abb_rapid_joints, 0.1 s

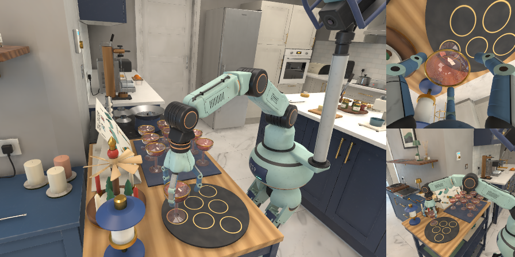R joints -23 47 53 -3 73 -90, 592 256 123, 0 1 -100, -40 92 1, 103, tips 0 -59 147, 51 30 147, -51 30 147. Torso joints 280. Base. Camera 792 816 585, -36 -85 -38, -93 37 6
MoveAbsJ [-23.2,46.6,53.2,-2.8,73.0,-89.8], vmax, fine, tool0;
g_MoveTo 102.7;
Set_thumb [0.0,-59.3,146.8];
Set_index [51.2,29.9,146.9];
Set_middle [-51.4,30.0,146.9];
Set_torso [280.4];
Set_base [0.0,0.0,0.0];

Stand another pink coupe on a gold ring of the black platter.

MoveAbsJ [-22.5,42.1,58.1,-2.7,72.5,-90.6], vmax, fine, tool0;
g_MoveTo 102.9;
Set_thumb [0.0,-59.1,146.8];
Set_index [52.0,29.9,146.8];
Set_middle [-51.2,30.1,147.0];
